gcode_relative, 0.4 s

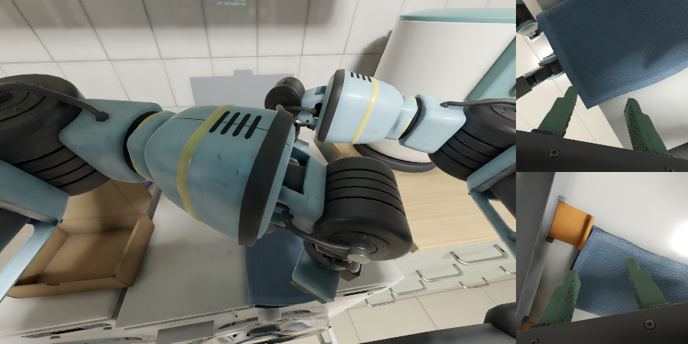R 542 -115 91, -2 -5 -100, -79 -61 5, 54. L 308 -114 89, 8 -3 -100, 79 -61 8, 55. Base. Head -7 43. Camera 210 -10 426, 73 -9 -68, -12 -99 0

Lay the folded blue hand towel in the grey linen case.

T1 G91 G1 X4.2 Y11.4 Z-1.4 A-0.1 B2.3 C-15.7 S51.3
T2 G91 G1 X-5.5 Y10.6 Z-1.4 A-1.2 B-0.9 C15.6 S51.9
